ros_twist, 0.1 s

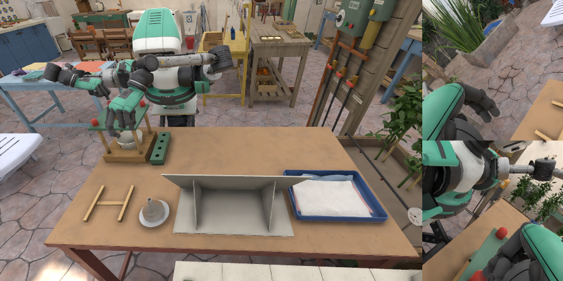R 299 -249 262, -14 28 -95, -15 94 30, 0, tips 21 44 80, 17 48 125, 6 44 75, -10 40 66, -22 38 59. L 651 -19 326, 18 -12 -98, -85 49 -22, 43, tips 15 -18 124, 24 -76 126, 6 -76 126, -10 -40 66, -22 -40 59. Base. Camera 1163 283 696, -77 -3 -63, -2 100 -3

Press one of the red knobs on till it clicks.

right_twist: {linear: {x: 0.000, y: 0.000, z: 0.000}, angular: {x: 0.00, y: 0.00, z: 0.00}}
right_gripper: {position: 0.000}
right_thumb: {thumb_x: 0.000, thumb_y: 0.000, thumb_z: 0.000}
right_index: {index_x: 0.000, index_y: 0.000, index_z: 0.000}
right_middle: {middle_x: 0.000, middle_y: 0.000, middle_z: 0.000}
right_ring: {ring_x: 0.000, ring_y: 0.000, ring_z: 0.000}
right_little: {little_x: 0.000, little_y: 0.000, little_z: 0.000}
left_twist: {linear: {x: 0.000, y: 0.000, z: 0.000}, angular: {x: 0.00, y: 0.00, z: 0.00}}
left_gripper: {position: 0.042}
left_thumb: {thumb_x: 0.000, thumb_y: 0.000, thumb_z: 0.000}
left_index: {index_x: 0.000, index_y: 0.000, index_z: 0.000}
left_middle: {middle_x: 0.000, middle_y: 0.000, middle_z: 0.000}
left_ring: {ring_x: 0.000, ring_y: 0.000, ring_z: 0.000}
left_little: {little_x: 0.000, little_y: 0.000, little_z: 0.000}
cmd_vel: {linear: {x: 0.000, y: 0.000}, angular: {z: 0.00}}
